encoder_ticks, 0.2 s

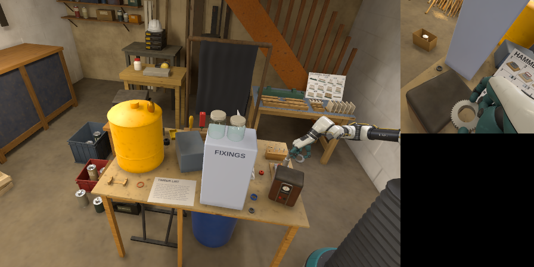R joints 7 61 121 56 -77 40, 454 -376 255, -2 22 -98, 99 -15 -6, 28, tips 16 18 107, 17 77 108, 7 45 62, -10 43 56, -22 42 51. Torso joints 408. Base. Camera 1184 426 1038, -17 -80 -57, -98 17 5
2131,2738,3420,2682,1173,2507,28,16,18,107,17,77,108,7,45,62,-10,43,56,-22,42,51,408,0,0,2048

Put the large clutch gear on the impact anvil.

2109,2864,3300,2900,1330,2369,13,17,26,105,18,67,105,7,45,62,-11,43,55,-21,41,51,408,0,0,2048
